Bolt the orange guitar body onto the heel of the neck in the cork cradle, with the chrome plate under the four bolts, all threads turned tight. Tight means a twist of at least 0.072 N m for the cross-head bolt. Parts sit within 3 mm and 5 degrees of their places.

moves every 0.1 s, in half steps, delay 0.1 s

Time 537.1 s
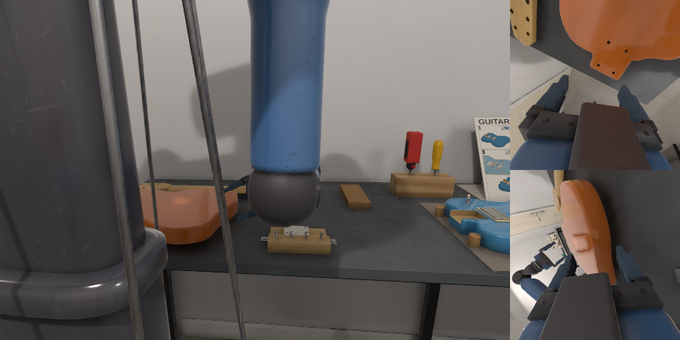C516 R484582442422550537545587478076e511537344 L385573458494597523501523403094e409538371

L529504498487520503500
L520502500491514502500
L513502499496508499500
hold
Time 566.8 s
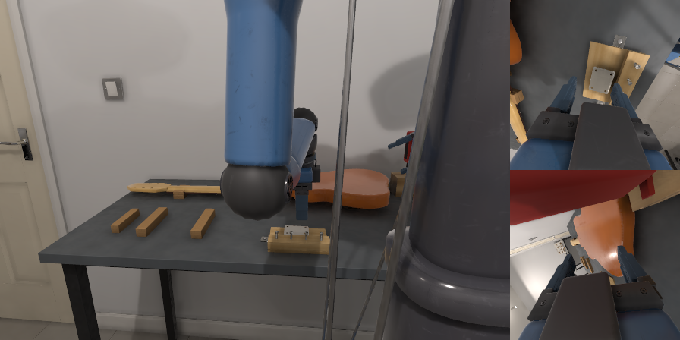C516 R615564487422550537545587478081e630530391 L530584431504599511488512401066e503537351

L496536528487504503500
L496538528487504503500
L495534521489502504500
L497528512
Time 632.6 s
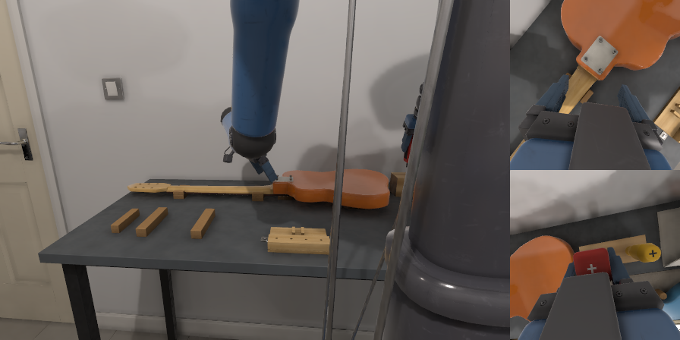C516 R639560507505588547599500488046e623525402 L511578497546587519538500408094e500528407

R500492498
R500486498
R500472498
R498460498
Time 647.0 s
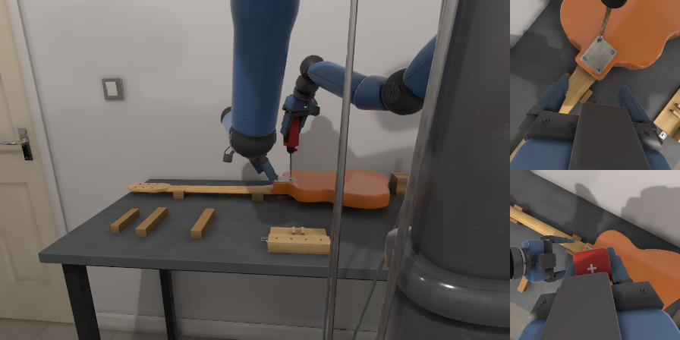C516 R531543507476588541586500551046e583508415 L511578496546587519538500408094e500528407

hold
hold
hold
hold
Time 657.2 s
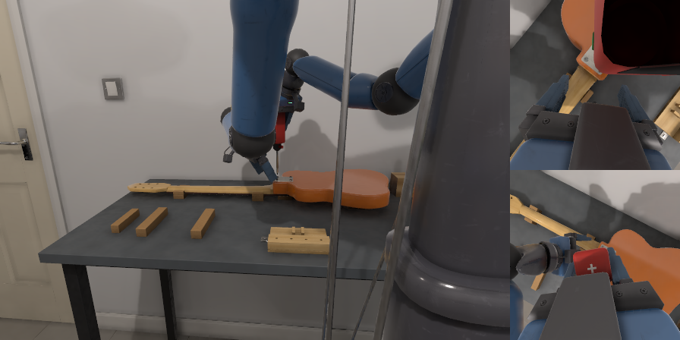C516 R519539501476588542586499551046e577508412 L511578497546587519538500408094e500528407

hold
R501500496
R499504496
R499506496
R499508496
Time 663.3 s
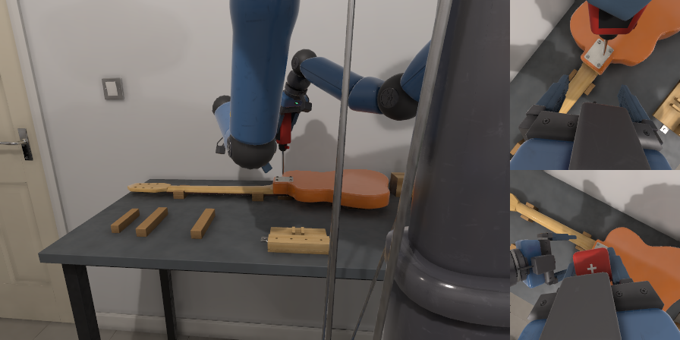C516 R527539500476588542586499550046e582512411 L505565492546583533538515409094e499533396

R593498506500516500500 L488466487510500500500
R601500506500516500500 L492476492508500500500
R605500507500516500500 L495486495
R607498507500518500500 L499494496502500500500
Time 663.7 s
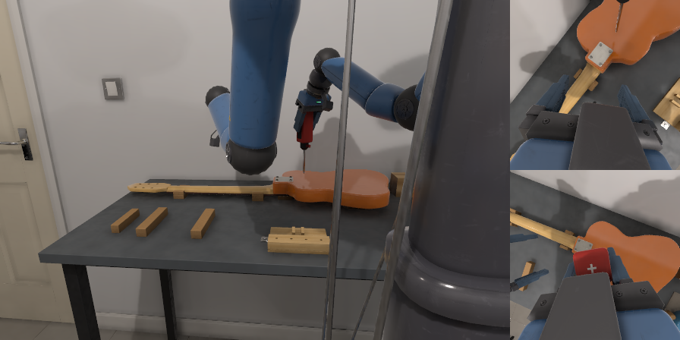C516 R548539502481588544592500540046e592518408 L503558489546580539538522410094e499534393

R607498505500518500500
R607500505500518500500
R607500507500518500500
R607500505500518498500
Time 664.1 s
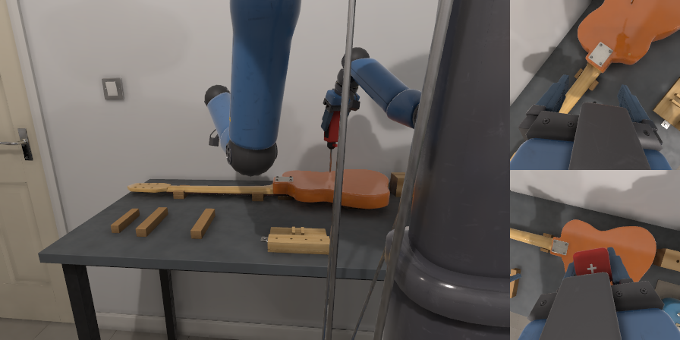C516 R572539503487588546596500527046e601522406 L503558489546580539538522410094e499534393

R607498505500518498500
R605498505500518500500
R605498507500518500500
R605498505498518500500
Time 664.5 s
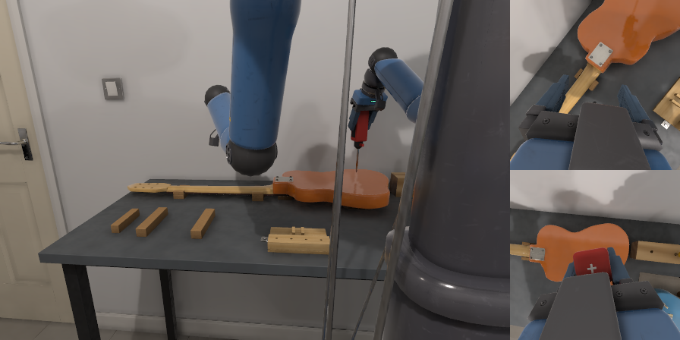C516 R595540505493588547599500514046e610524406 L503558489546580539538522410094e499534393

R607498505498518500500
R605498505500518500500
R603498504500518500500
R593498504500516500500
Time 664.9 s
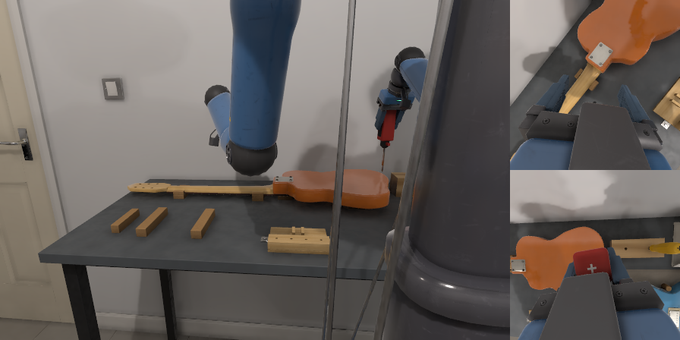C516 R619540506500588547600500500046e618523406 L503558489546580539538522410094e499534393

R579498503500514498500
R563498502500512498500
R549496503500508500500
R533498501500506500500
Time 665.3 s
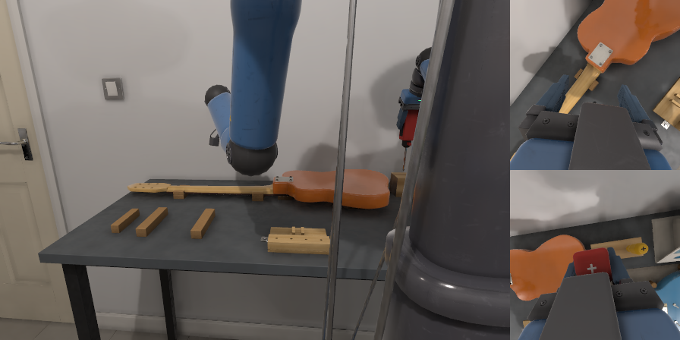C516 R635540507505588547600500490046e623522408 L503558489546580539538522410094e499534393

R518498500
R508496500
R502496498
hold
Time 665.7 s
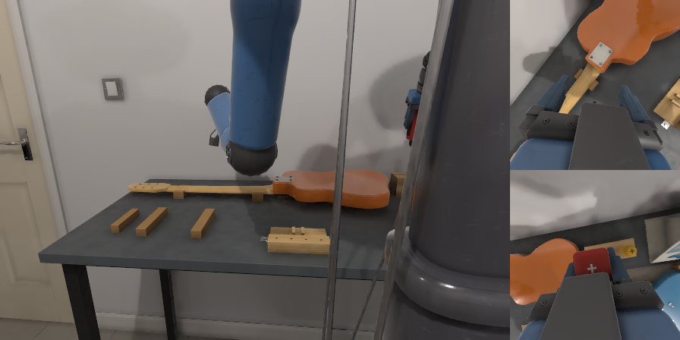C516 R639540507505588546599500488046e624522408 L503558489546580539538522410094e499534393

hold
hold
R500500500
R500506500
R500512500
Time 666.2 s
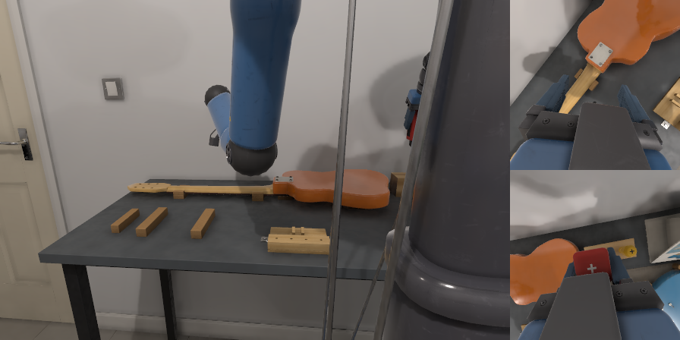C516 R639541507505588547599500488046e624522408 L503558489546580539538522410094e499534393

R500518498
R500518498
R498516498
R498512498
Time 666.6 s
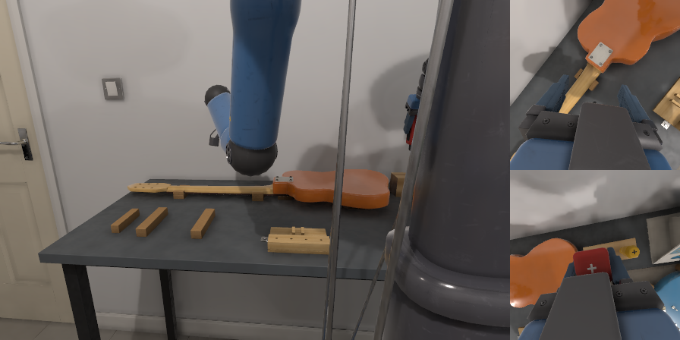C516 R639545507505588546599500488046e624523406 L503558489546580539538522410094e499534393

R500508498502500498500
hold
hold
hold
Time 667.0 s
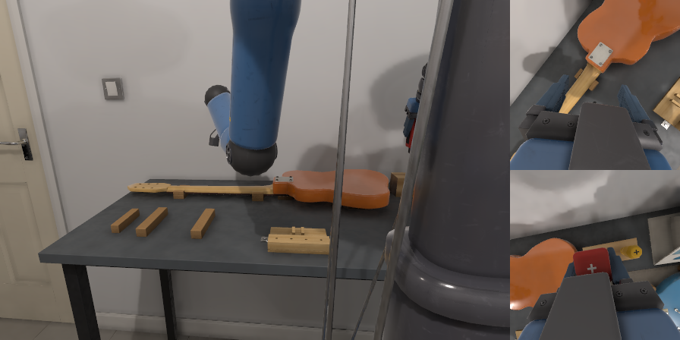C516 R639547507506588547599500488046e623523405 L503558489546580539538522410094e499534393

R500504500
R500512500
R500524498
R498534498
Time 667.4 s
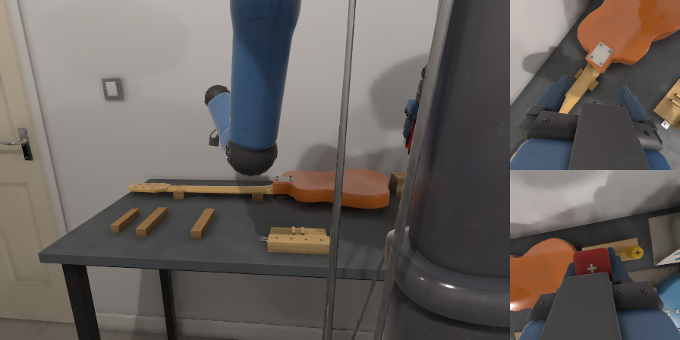C516 R639550507506588547599500488046e623524405 L503558489546580539538522410094e499534393

R500536498
R500534498
R500528498
R500520498
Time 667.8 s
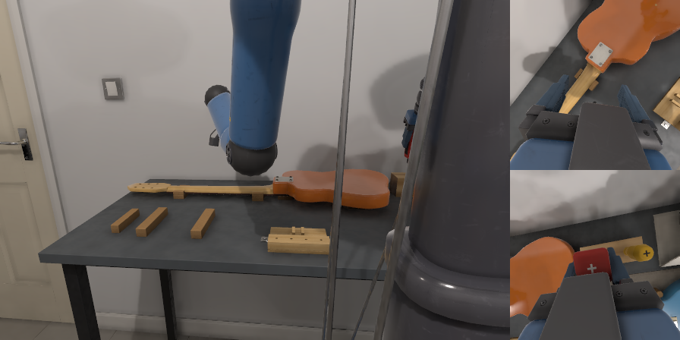C516 R639558507506588547599500488046e623525403 L503558489546580539538522410094e499534393

R500512498
R500506498
hold
hold
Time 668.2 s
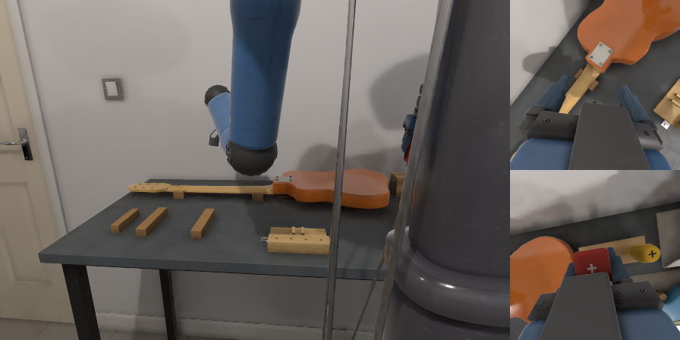C516 R639560507506588547599500488046e623525402 L503558489546580539538522410094e499534393

hold
R500498498500500500524
hold
hold
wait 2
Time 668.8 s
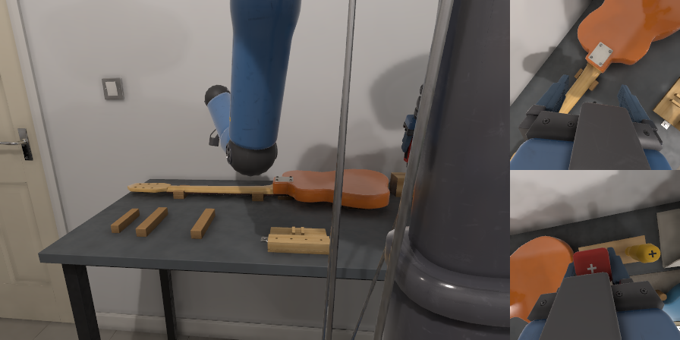C516 R639560507506588547599500488057e623525402 L503558489546580539538522410094e499534393

hold
hold
hold
R500498500
R500494500
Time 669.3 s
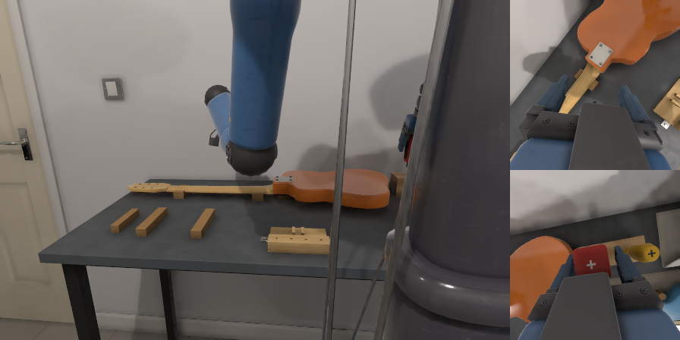C516 R639560507506588547599500488070e623525402 L503558489546580539538522410094e499534393

R500484500
R500474498
R500460498
R498448498
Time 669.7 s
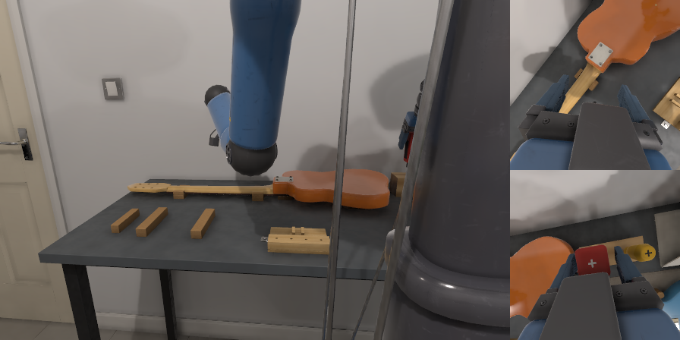C516 R639556507506588547599500488070e623525403 L503558489546580539538522410094e499534393

R498438498
R498432498
R501434496
R501440496
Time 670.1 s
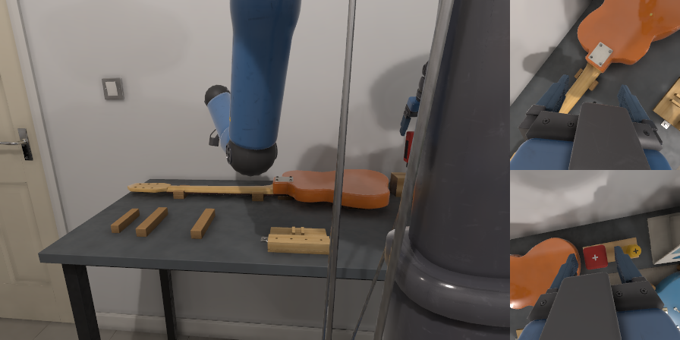C516 R639542506506588547599500488070e624523407 L503558489546580539538522410094e499534393

R500452498
R500470498
R500484500
hold
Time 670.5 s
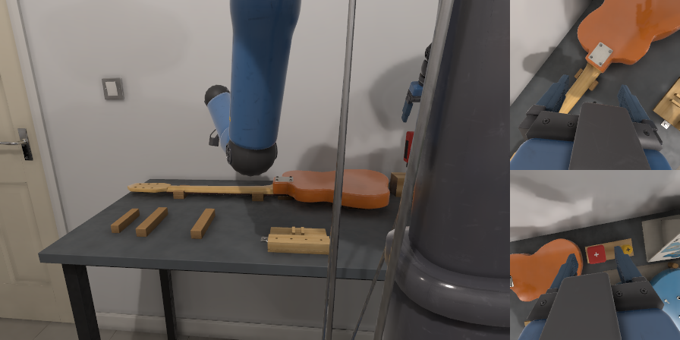C516 R639534506506588547599500488070e624521409 L503558489546580539538522410094e499534393

hold
hold
hold
hold
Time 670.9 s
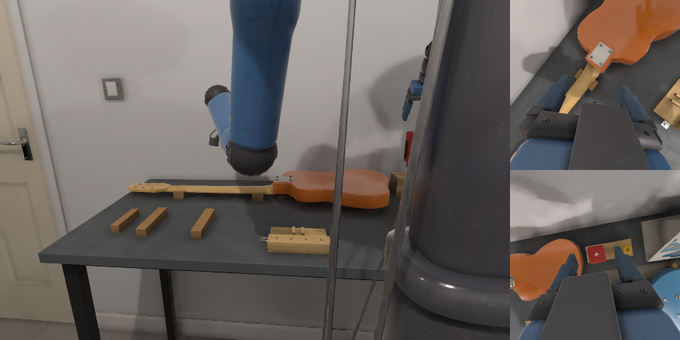C516 R639533506506588547599500488070e624521409 L503558489546580539538522410094e499534393

hold
hold
hold
hold
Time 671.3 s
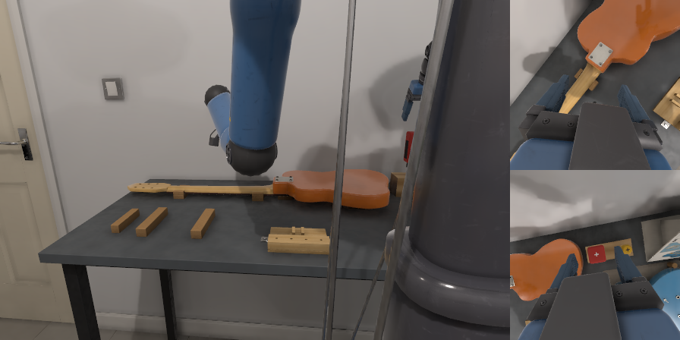C516 R639533506506588547599500488070e624521409 L503558489546580539538522410094e499534393

hold
hold
hold
hold
